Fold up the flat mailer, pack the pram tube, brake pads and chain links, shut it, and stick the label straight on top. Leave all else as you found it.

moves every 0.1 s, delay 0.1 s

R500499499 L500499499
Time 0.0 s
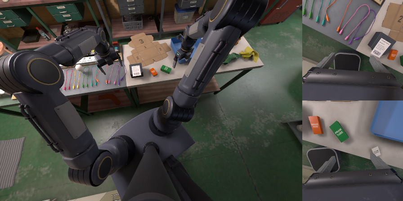C569 R555657381500600500584500554110e554546322 L438643356500600500584500554110e430556283 E467569

B503497496
B509490487
B518479473
B526469460
B534459448
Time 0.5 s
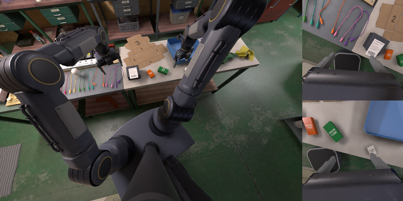C569 R555657381500600500584500554110e554546324 L439643357500600500584500554110e431556285 E467569

B538454441
B540450437
B541448434
B539451438
B538454441
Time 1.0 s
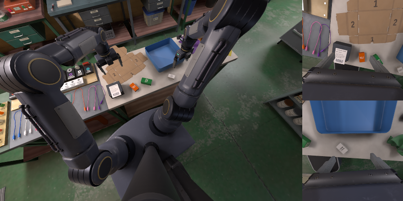C569 R555657381500600500584500554110e554546322 L439643356500600500584500554110e431556283 E467569

B532462451
B524471462
B515481475
B507492489
hold
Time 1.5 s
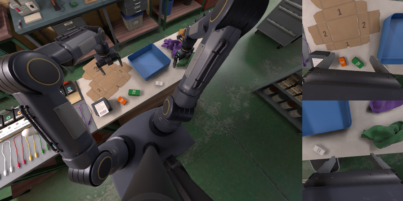C569 R555657380500600500584500554110e553546321 L438643356500600500584500554110e430555282 E467569

hold
hold
L501500500
hold
hold
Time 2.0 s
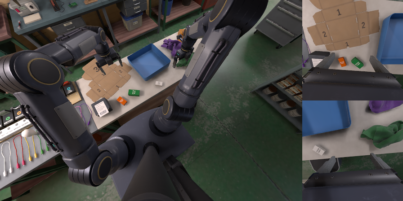C569 R555657381500600500584500554110e554546323 L438643356500600500584500554110e430556283 E467569

hold
E509496
E533485
E566470
E595457
E608452
E601455
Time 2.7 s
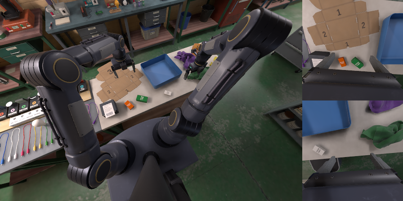C561 R599660354500600500597500525110e579548300 L480645368500600500597500525110e449558301 E485560

E573468
hold
hold
hold
hold
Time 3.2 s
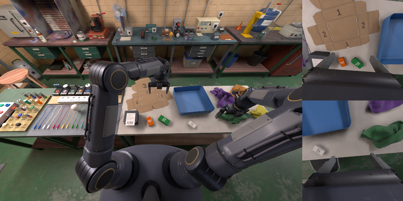C554 R626662325500600500600500500110e593550277 L514647368500600500600500500110e468560311 E500554

hold
hold
R488498506500499500460 L496500500500499500460
R476497514500498500460 L492501501500498500460
R462496524500497500460 L488502502500497500460
R452496530500496500500 L486502503500497500500
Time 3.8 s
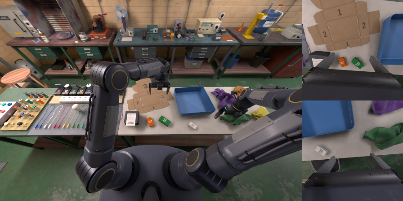C554 R620661329500600500600500502110e591550278 L513648368500600500600500502110e467560311 E500554

R444496535500495500500 L484502503500496500460
R441495537500495500460 L482503504500496500460
R441495537500495500460 L479504505500495500460
R442495537501495500460 L477504506500495500460
R440495538501495500460 L475504506500494500460
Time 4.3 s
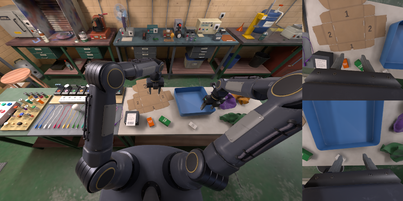C554 R592659347500600499600500510049e584550288 L504650371500600500600500509039e463560312 E500554

R441495537500495500460 L474504506500493500469
R441495537500495501500 L473505506500493500500
R441495537500495501500 L474505506501494500500
R442495536501495500500 L476504506501494500500
R442495536501494500500 L478503505500494500500
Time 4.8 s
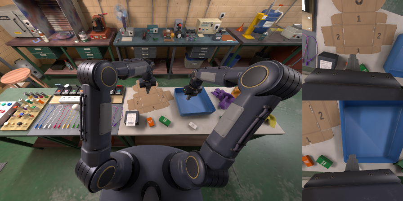C554 R563657366500600499598500519000e573556304 L492652374500600500598500520000e457559312 E500554

R443495536501495500500 L480503505500495500500
R442495537500495500500 L482503504500496500500
R445496535500495500500 L485503503500497500500
R449496532500495500500 L487502502500497500500
R459497525501497501500 L490501502500497500500
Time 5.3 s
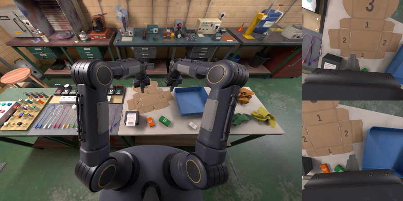C554 R532655386500600499596500528000e557566319 L482654377500600500596500528000e454560313 E500554

R472497517501498501500 L493501501
R487498508 L497500500500499500500
R495499503
L500499499
hold
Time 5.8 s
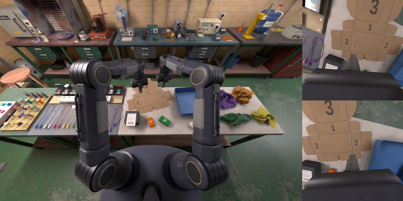C554 R524655391500600500595500530000e552571322 L480655377500600500595500530000e453560313 E500554

hold
hold
R501499498
L500499498
hold
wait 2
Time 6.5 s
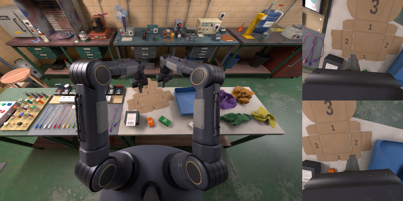C554 R524655391500600500595500530000e552570322 L480655377500600500595500530000e453560313 E500554

R500501499 L500501499
R500507499e500511501 L500507499e500510501
R500517499e500520501 L500517499e499519501
R500524499e500526502 L500524500e500525502
R500526499e500526502 L500526500e501525503
R500525499e500525502 L500525499e501524502
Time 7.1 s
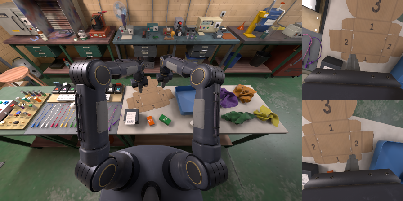C554 R524656391500600500595500530000e553571322 L480656377500600500595500530000e453560313 E500554

R500520499e499523501 L500521499e500523501
R500511499e499518499 L500511499e499518499
Re499510500
hold
hold
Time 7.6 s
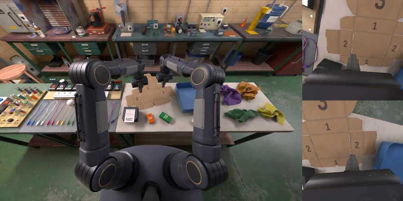C554 R524654391500600500595500530000e552570322 L481654377500600500595500530000e453560313 E500554

hold
R500500499
R498506500 L499507501
R495518501 L499519503
R492532503500500499500 L498532506
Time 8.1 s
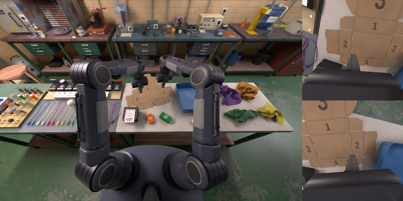C554 R523658391500600500595500530000e552572323 L480658378500600500595500530000e453561315 E500554

R490541504 L498541508
R491540504 L498540507501501500500
R494532503 L499531505
R497523501501501500500 L499522502
R498517500 L500517501
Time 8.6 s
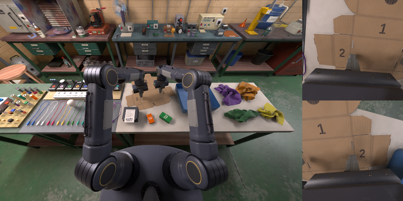C554 R520675393501600500596500530000e547581328 L480675381500600500596500529000e456570322 E500554

R499512499 L500512499
L500506499
hold
hold
R500504499 L500504499
R500506499 L500507500
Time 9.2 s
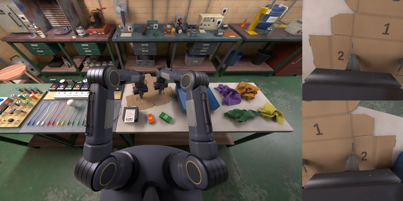C554 R520678394501600501596499529000e547583330 L480678382500600501596500529000e456572323 E500554

R500507501500501500500 L499507503500501500500
R499507503499503500500 L497507507500503500500
R498507506499505500500 L495507513500505500500
R496507509500506500500 L493507517500506500500
R496507510500506500500 L492507520500506500500
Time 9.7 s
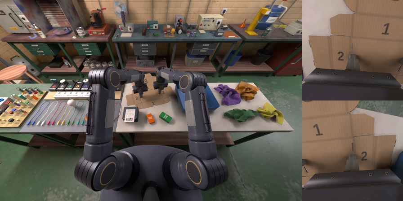C554 R519678397500600500597500523000e545586331 L478678387500600500597500523000e455575326 E500554

R496507509500506500500 L492507519501506500500
R496507507500505500500 L493507516501505500500
R497507505500504500500 L495507512500504500500
hold
R499507501500501500500 L498507503
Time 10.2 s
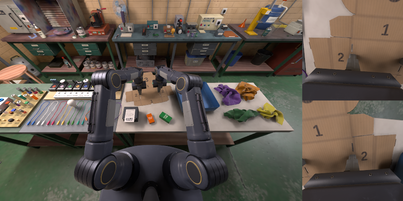C554 R517678400500600500599500516000e543589333 L476678393500600500599500516000e454580329 E500554

L498507501
hold
R499505500 L498505501
R501496502501500500500 L500497500
R504487506502500500500 L504488500
R515484520507499501500 L515487499501499500500
R525488535513499503500 L524493498501497500500
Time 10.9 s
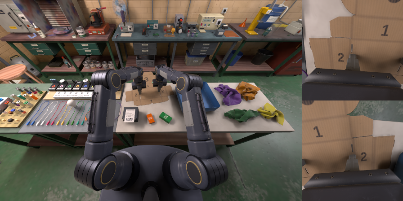C554 R519675400500600501599499516000e545587331 L478676392500600500599500516000e455578327 E500554

R531496544516499503500 L521507497
R529499543515498503500 L509514498
R523498535512498502500 L501517495
R518498526509499501500 L500517493
R509499514505500501500 L499518493
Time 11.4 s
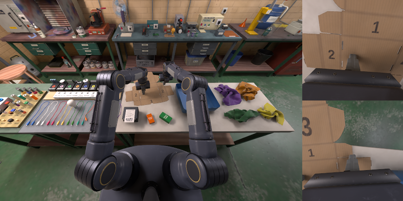C554 R533673422495597526598500519000e552593334 L484678392500600502598499519000e459580328 E500554

hold
hold
hold
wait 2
R499499500
R498499500
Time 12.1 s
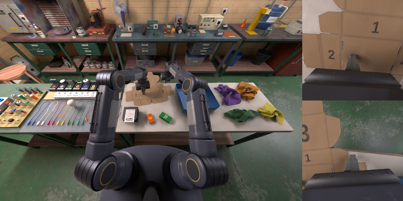C554 R533674424495596527598500519000e552594334 L484678392501600502598499519000e459580328 E500554

hold
hold
hold
R501504500
R501508500 L499518494
R500510500
